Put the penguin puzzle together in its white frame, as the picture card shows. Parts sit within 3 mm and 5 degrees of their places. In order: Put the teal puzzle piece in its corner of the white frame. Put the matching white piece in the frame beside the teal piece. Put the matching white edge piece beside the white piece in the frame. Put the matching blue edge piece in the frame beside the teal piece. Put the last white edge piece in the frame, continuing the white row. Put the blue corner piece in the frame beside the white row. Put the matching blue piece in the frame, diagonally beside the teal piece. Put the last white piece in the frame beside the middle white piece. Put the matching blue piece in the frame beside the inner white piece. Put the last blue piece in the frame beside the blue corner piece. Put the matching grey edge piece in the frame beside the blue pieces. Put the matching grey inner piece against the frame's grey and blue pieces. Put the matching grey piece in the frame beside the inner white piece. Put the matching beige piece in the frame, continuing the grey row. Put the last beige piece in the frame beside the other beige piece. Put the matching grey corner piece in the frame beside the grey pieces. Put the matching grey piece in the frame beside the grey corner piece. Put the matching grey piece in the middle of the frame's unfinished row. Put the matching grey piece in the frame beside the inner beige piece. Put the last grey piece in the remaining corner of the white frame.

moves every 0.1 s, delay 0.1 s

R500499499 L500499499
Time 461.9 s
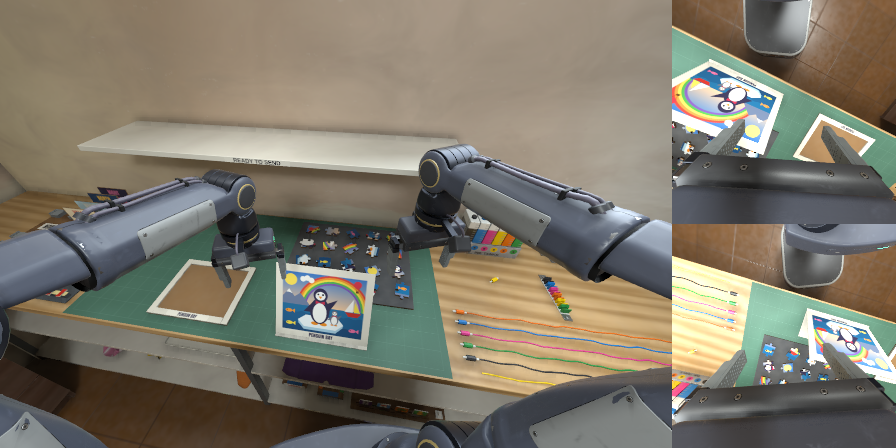C539 R545602340500600500402500479110e575537268 L456613340500600500402500478110e429539268 E488540

B501500503
B502502512
B505504524
B508506536
L498500499 B510507547
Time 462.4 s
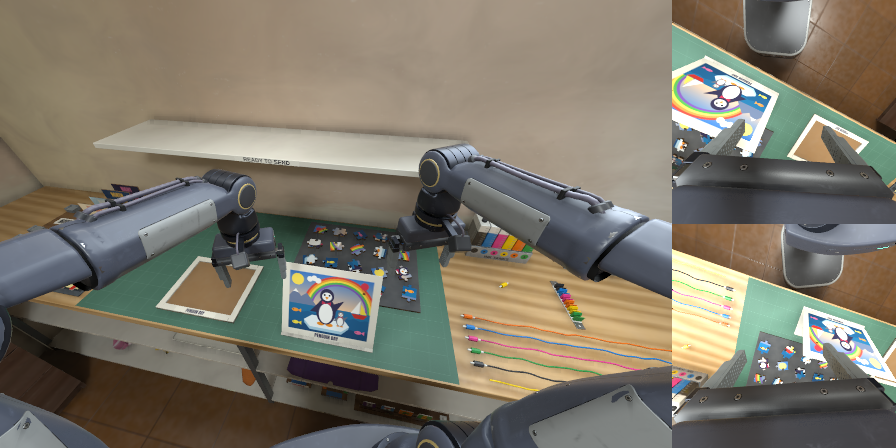C538 R544602341500600500402500479110e576537268 L456613340500600500402500478110e429539269 E488540

B511509556
B513511564
B515512573
B516513577
B516514581
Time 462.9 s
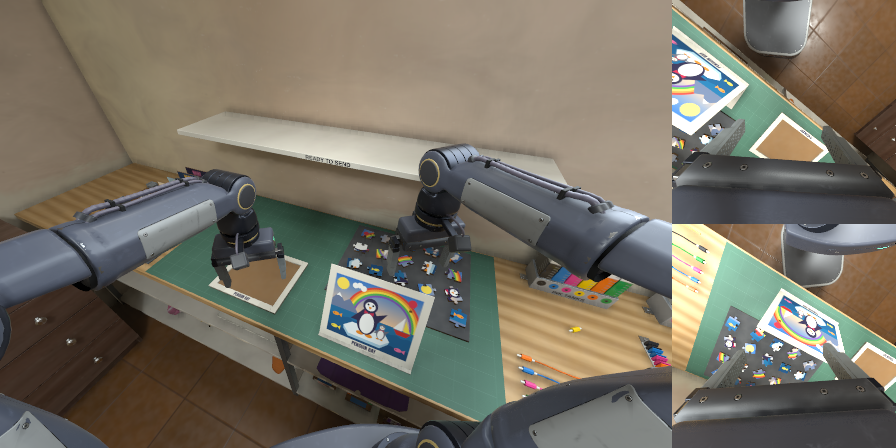C539 R545602340500600500402500479110e577537266 L456613340500600500402500478110e430539269 E488540

B516514581
B516513582
B516513579
B515512572
B514512568
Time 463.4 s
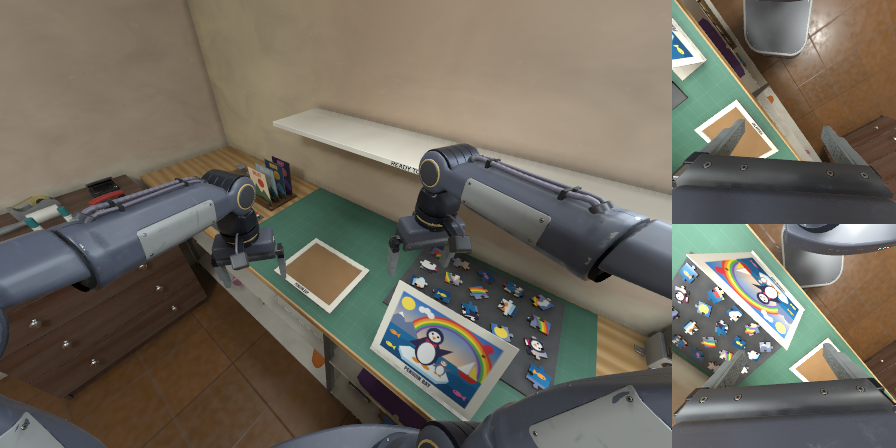C539 R545602340500600500402500479110e577537266 L456613340500600500402500478110e430539269 E488540

B512510559
B510508549
B508506538
B505504527
B503502515
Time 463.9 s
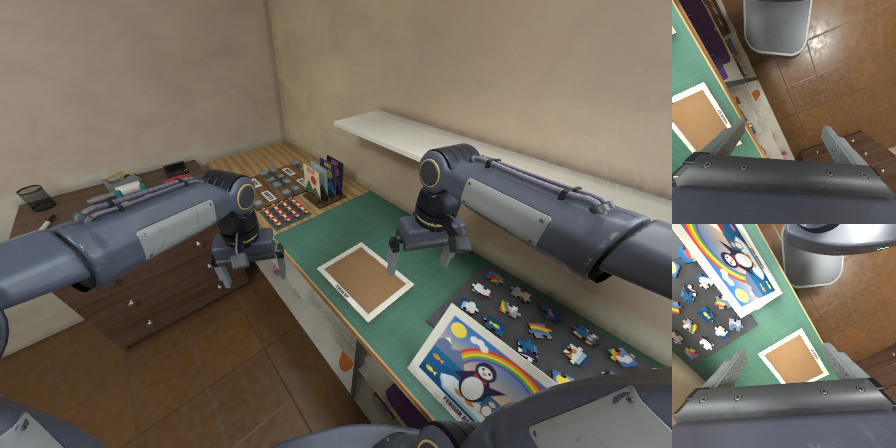C539 R545602340500600500402500479110e576537267 L456613339500600500402500478110e430539268 E488540

hold
hold
R500500499
hold
hold
hold
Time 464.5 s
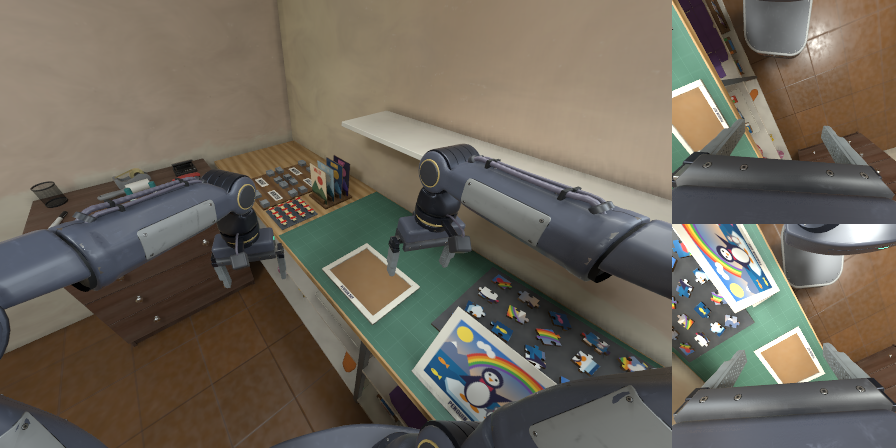C539 R545602340500600500402500479110e575537268 L456613340500600500402500478110e429539268 E488540

R500500499 L500500499
R500505499e500505501 L500505499e500505500
R500512499e500513500 L500513499e500513500
R500518499e500520500 L500518499e500520500
R500519499e500521500 L500519499e500521500
R500515498e500517500 L500514499e500517500
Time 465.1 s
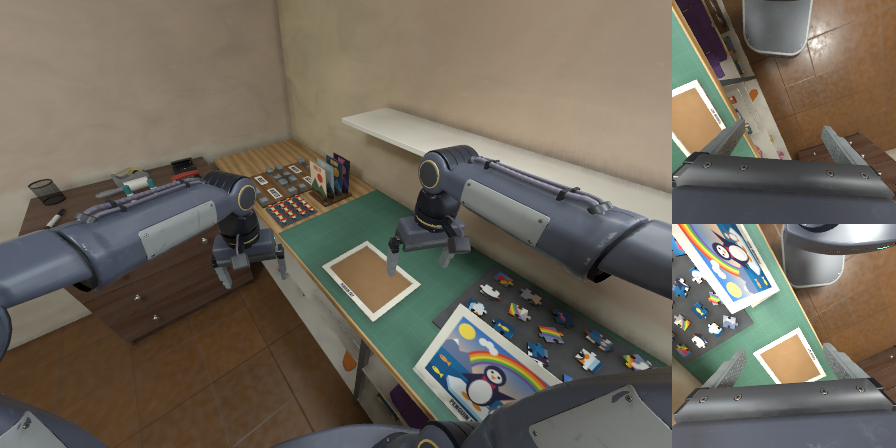C539 R545603340500600500402500479110e575537269 L456614340500600500402500478110e429539268 E488540

hold
hold
hold
hold
hold
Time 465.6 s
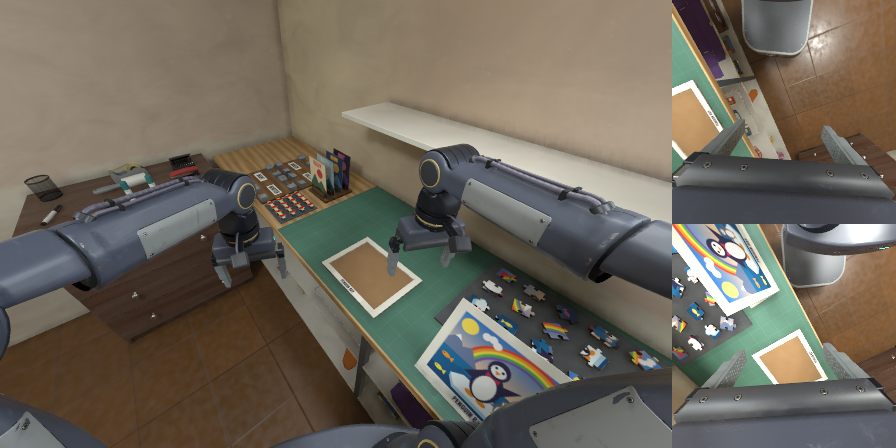C539 R545602340500600500402500479110e575537268 L456613340500600500402500478110e429539268 E488540

E497501
E479505
E448511
E414518
E388524
E377527
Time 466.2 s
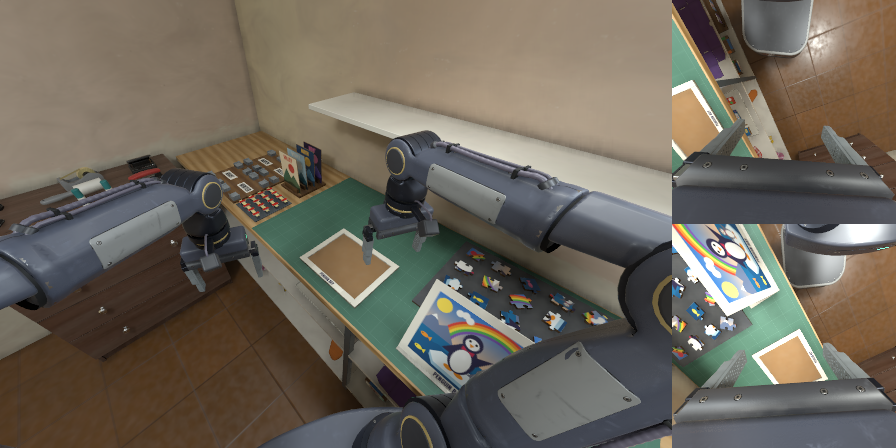C541 R526602346500600500407500463110e568537280 L439613331500600500407500463110e424538256 E479542

L500500498 E386525
R500499499 E414519
hold
hold
hold
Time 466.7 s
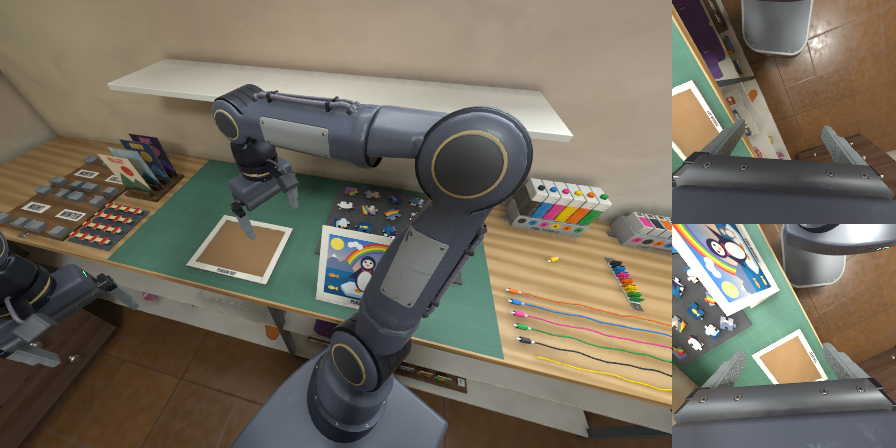C547 R465600344500600500439500421110e534535308 L397611286500600500439500421110e422536214 E448548

hold
hold
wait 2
R500500499500501500460
R500503500500502500460
R500510502500507500460
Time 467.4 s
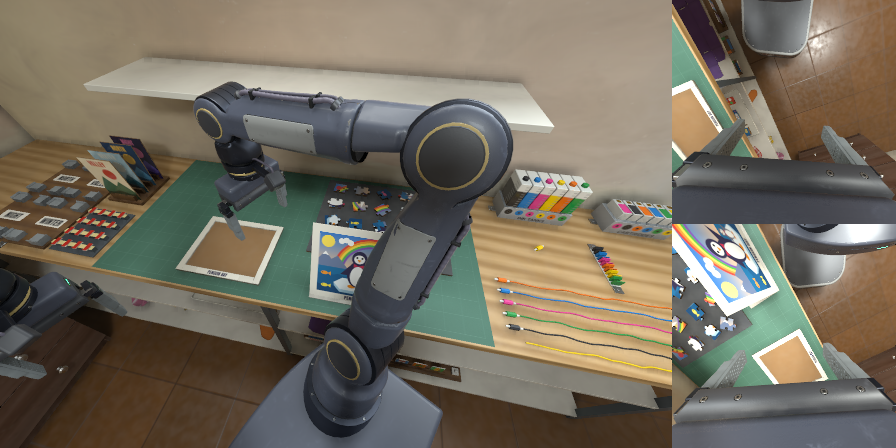C548 R461600343500600500440500420110e532534309 L396611283500600500441500419110e423536212 E447549

R501520504500514500500
R501533510500523500500
R500544516500531500460
R501550523500537500500
R503553529501541500500
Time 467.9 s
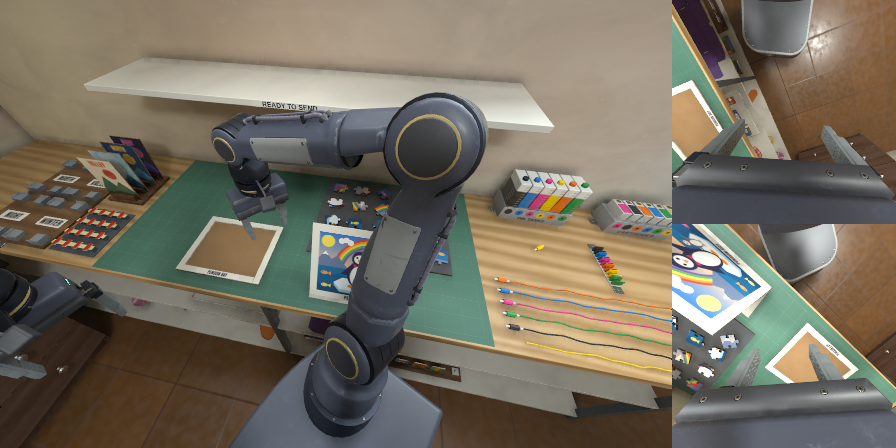C548 R461616348500600499415500448070e529535313 L396611283500600500441500419110e423536212 E447549

R507549535501541500500
R512546540501542500500
R518538543501542501500
R524532545501542501500
R533527545501542500500
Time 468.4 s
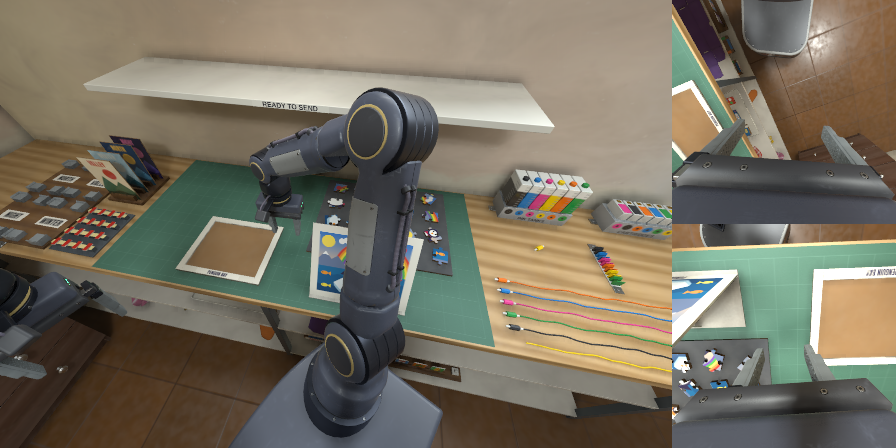C548 R467640368500600500402500520056e519539325 L396611283500600500441500419110e423536211 E447549

R540522543500542500500
R546517538501542500500
R551512533501541500500
R556508527501541500500
R557506522501540500500
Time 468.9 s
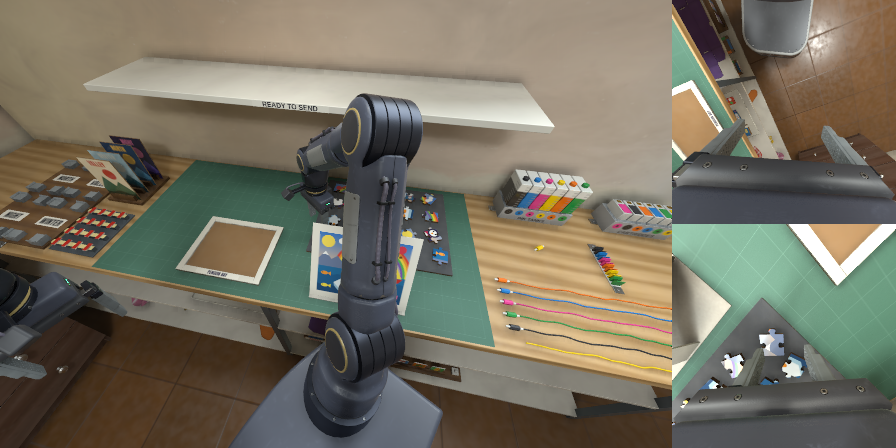C548 R489650389500600500444500583056e517543333 L396611283500600500441500419110e423536211 E447549

R553503516501537500500
R549502511500534500500
R539500506500526500500
R530499503500519500500
R518498501500512500500
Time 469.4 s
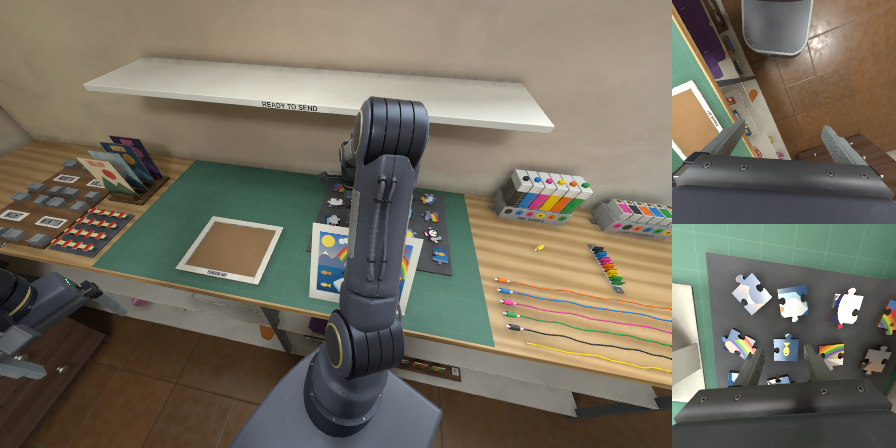C548 R514652396500600500500500600056e520545335 L396611283500600500441500419110e423536211 E447549

R510499500500506499500
R503499499501502499500
hold
R500499498
hold
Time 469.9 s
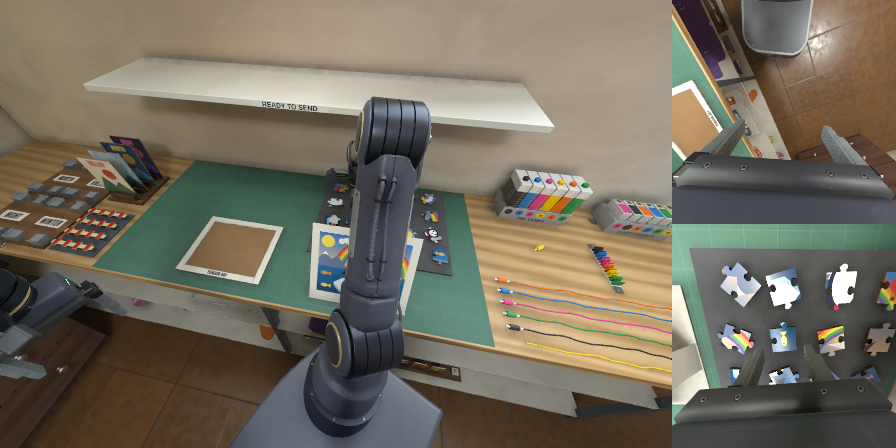C548 R518652397500600500509500600056e521545335 L396611283500600500441500419110e423536211 E447549

hold
hold
R500498498
hold
R500498498
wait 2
R500506499
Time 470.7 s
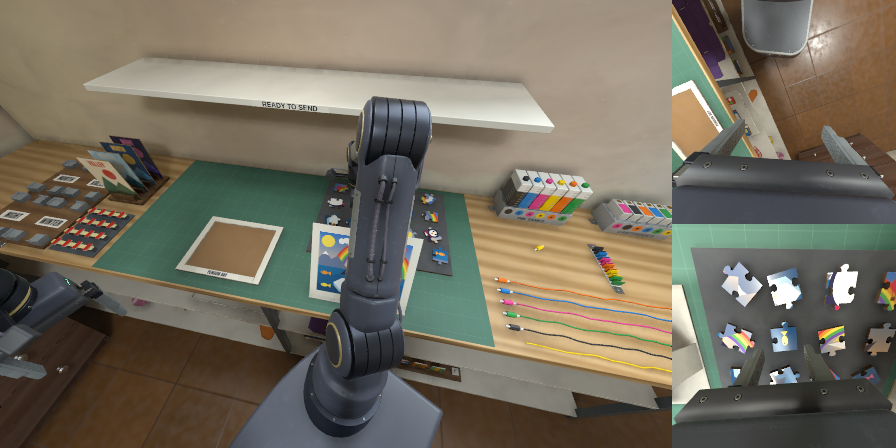C548 R518651397500600500509500600056e521545334 L396611283500600500441500419110e423536211 E447549

R500514499500499500500
R501521499e501509512
R501522498
R501519498
R499515498500499501500
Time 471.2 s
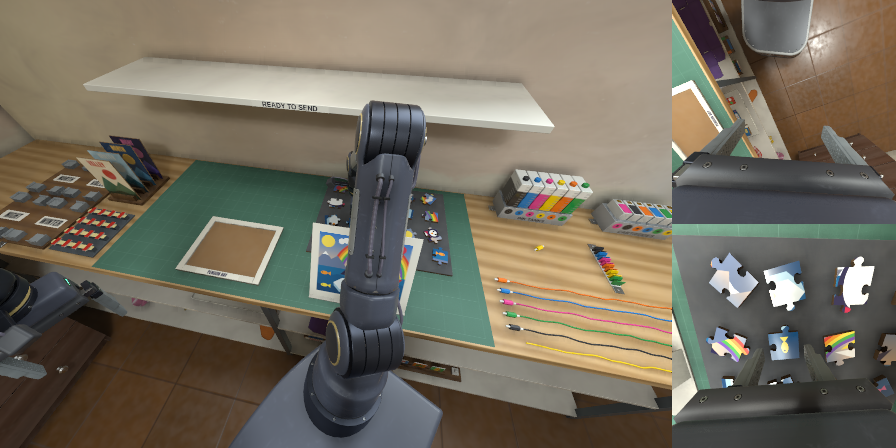C548 R518660396500600500508500600056e521548338 L396611283500600500441500419110e423536211 E447549

R499509499
R500505499500500500500
hold
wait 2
R500499499500500500460
R500499499500500500460
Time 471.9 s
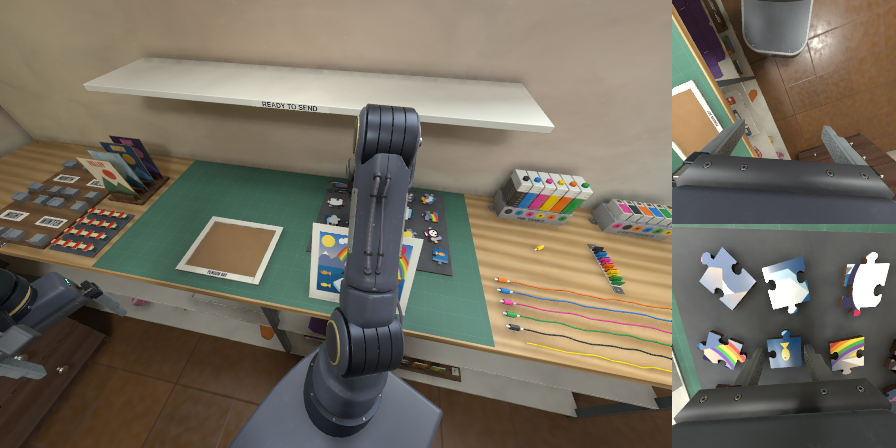C548 R518664397500600500507500600056e520550341 L396611283500600500441500419110e423536211 E447549

R500499499500500500460
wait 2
R500499499500500500460
R500499499500500500490
R500499499500500500490
R500495498501500500490
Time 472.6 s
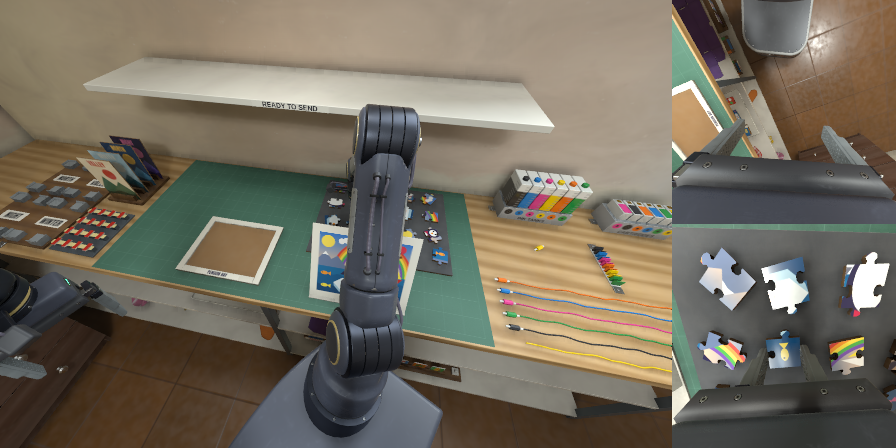C548 R518664397500600499507501600045e520550341 L396611283500600500441500419110e423536211 E447549

R499489498501499500500
R494484497500495500500
R485481495500489500500
R471482491500481500500
R458486487500472500500
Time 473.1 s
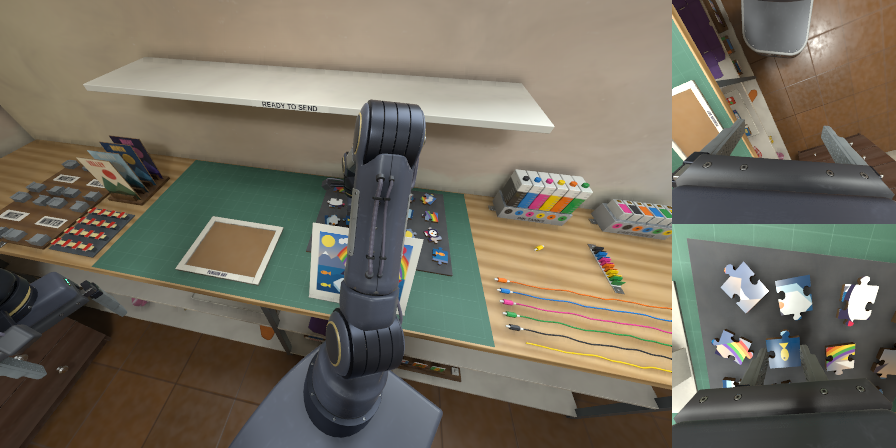C548 R513658395500600500497500600045e521547338 L396611283500600500441500419110e423536211 E447549

R446490483500463500500
R440494482500459500500
R437497481499458500500
R436498481499457501500
R436498481500456501500
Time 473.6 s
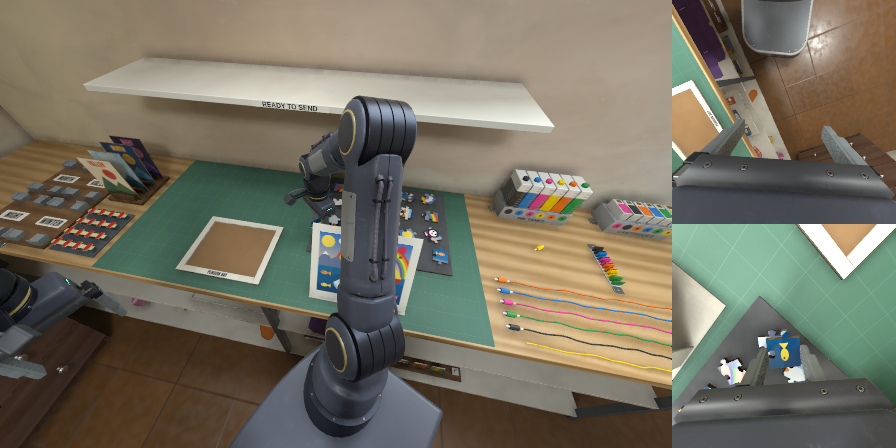C548 R484655387501600499434501575045e516545335 L396611283500600500441500419110e423536211 E447549

R436499481500456501500
R437499481500458500500e478511512
R436499481500457500500
R437499481500457501500
R437499481500457501500
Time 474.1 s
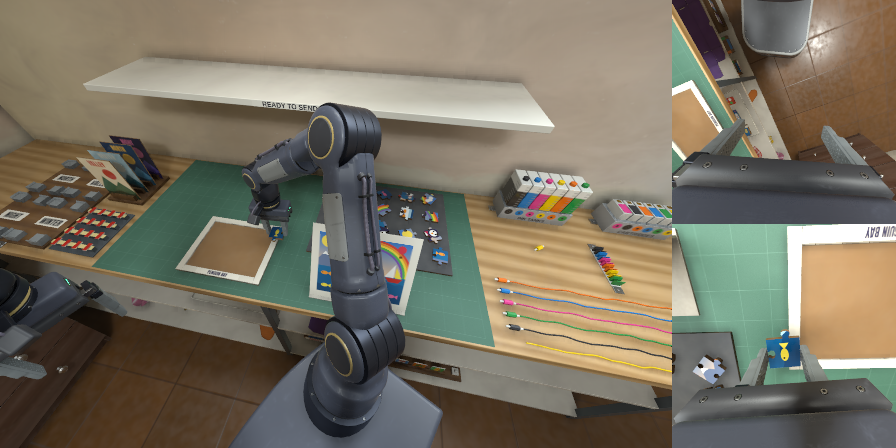C548 R451654377501600499400501504045e504549340 L396611283500600500441500419110e423536211 E447549

R437500481500457501500
R435500481500456500500
R437500481501457500500
R437501481501457501500
R439503482500458501500
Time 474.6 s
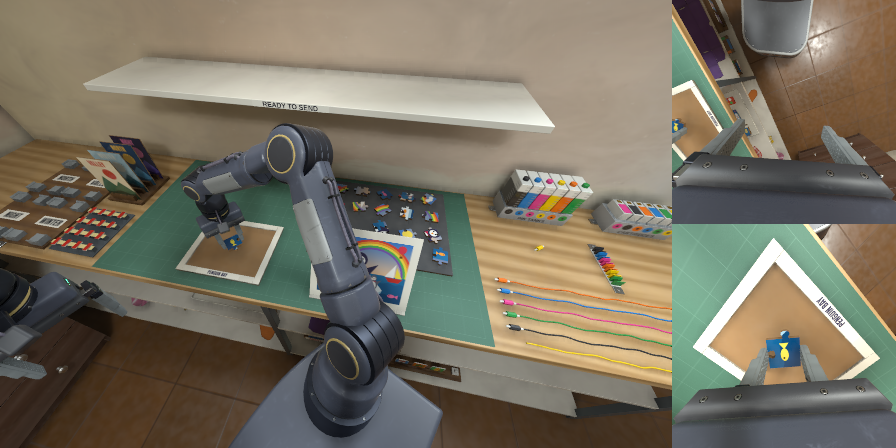C548 R417655367501600500427500432045e486560344 L396611283500600500441500419110e423536211 E447549

R446507484500463500500
R455509486500469501500
R465509489500476501500
R477507493500483501500
R487505495500490501500
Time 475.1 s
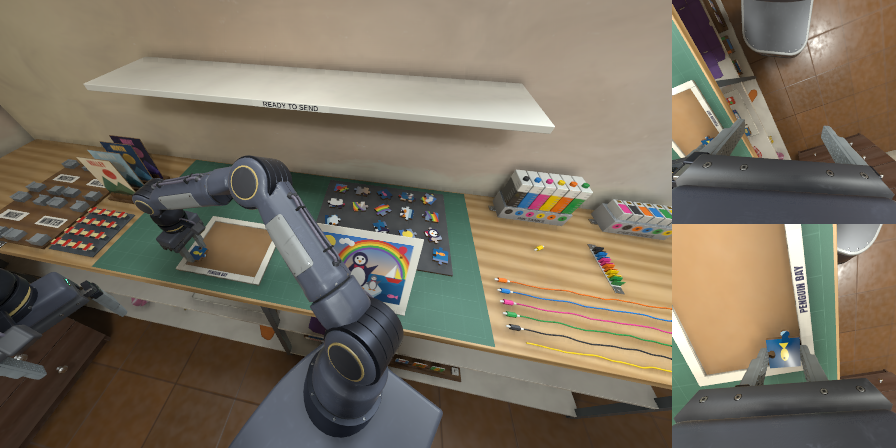C548 R393659359500600499475500403045e467574343 L396611283500600500441500419110e423536211 E447549

R494502498
R499500500501499500500
hold
hold
hold
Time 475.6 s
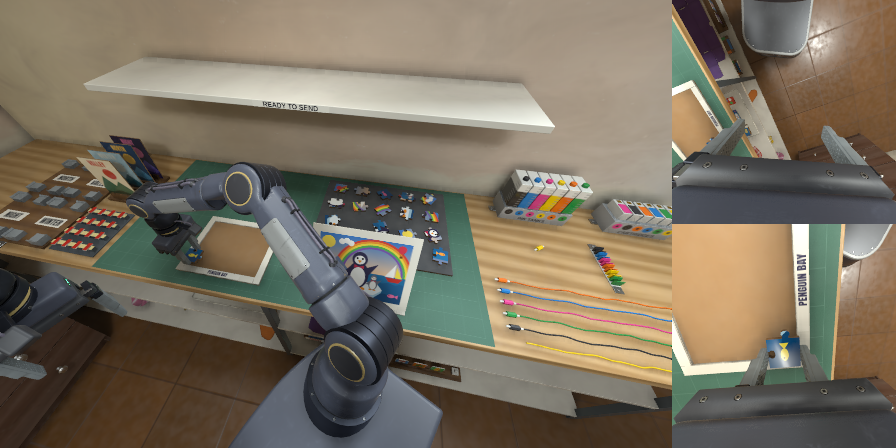C548 R390660359500600500482500402045e463577342 L396611283500600500441500419110e423536211 E447549

R501499499
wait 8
R503500501
R503502502500499500500e502504504
R503502502e501505505
R501503500
R501506499
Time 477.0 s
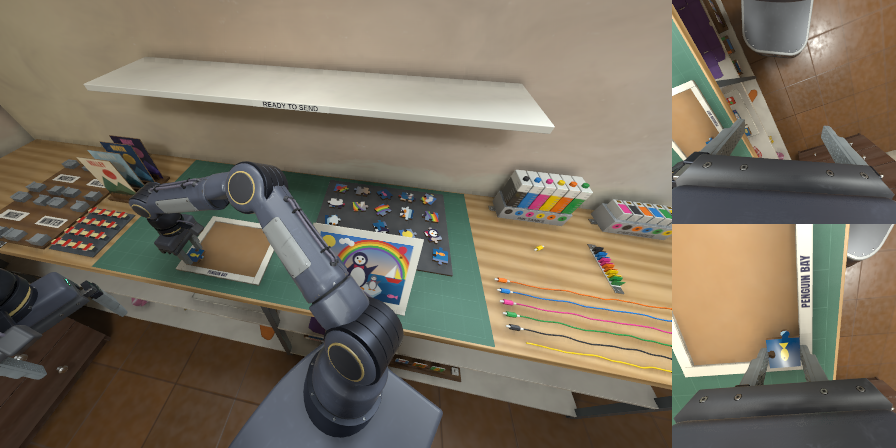C548 R391661360500600500482500402045e464578344 L396611283500600500441500419110e423536211 E447549

R501510499
R500507499
R499502499
R500501499
R501503499
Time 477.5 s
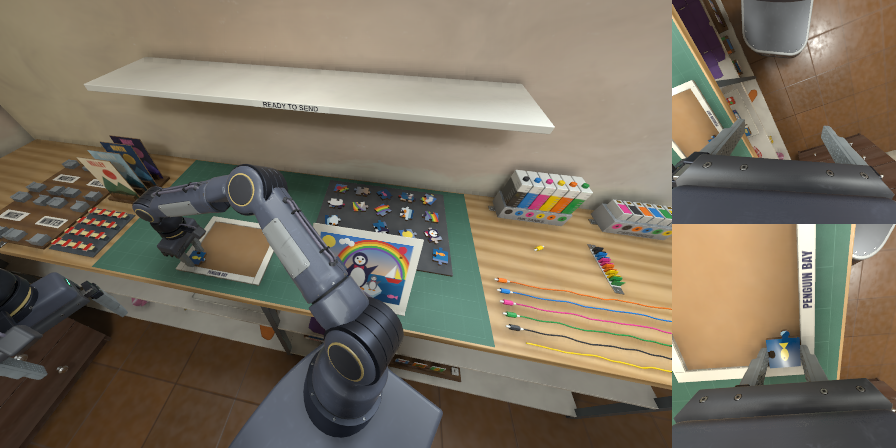C548 R391664359500600500482500402045e463579344 L396611283500600500441500419110e423536211 E447549

R501503499
hold
hold
R501499499500500500512
hold
hold
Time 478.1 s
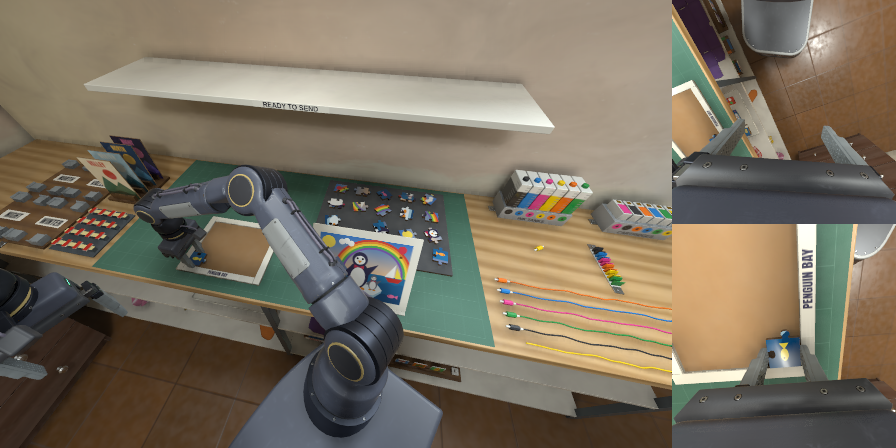C548 R391665359500600500482500402045e463580344 L396611283500600500441500419110e423536211 E447549

hold
R500498500
R501493500
R503487500
R510481504
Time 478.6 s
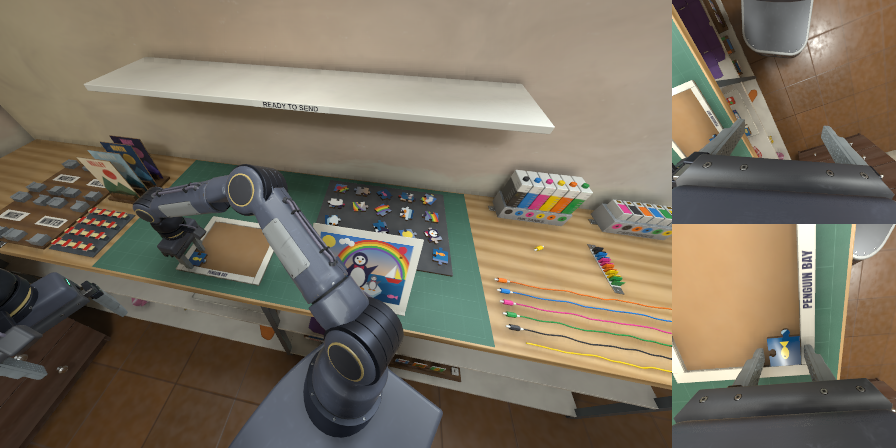C548 R391664359500600500482500402057e463580344 L396611283500600500441500419110e423536211 E447549

R519480510500499500500
R533483518500497500500
R543488523500496500500
R551492526500496500500
R555496526500496500500
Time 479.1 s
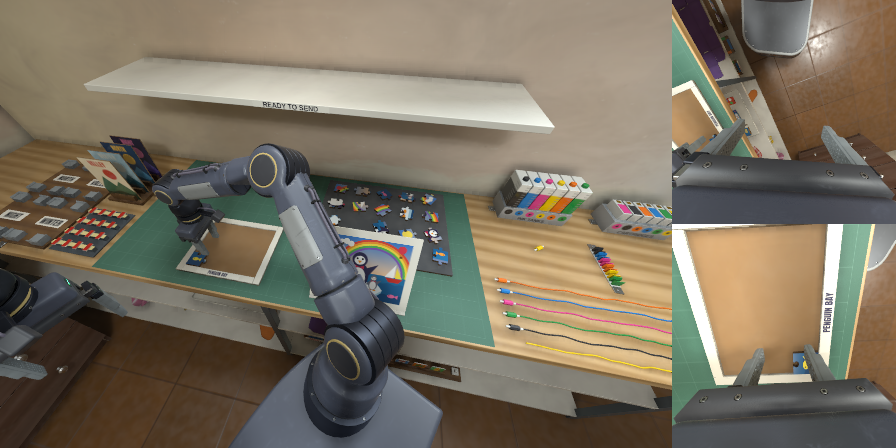C548 R406656368500600500487500401057e475571347 L396611283500600500441500419110e423536211 E447549

R559498527500496500500
R558499526500496500500e543490508
R559499525500495500500
R559499523500495500500
R559499521500496499500
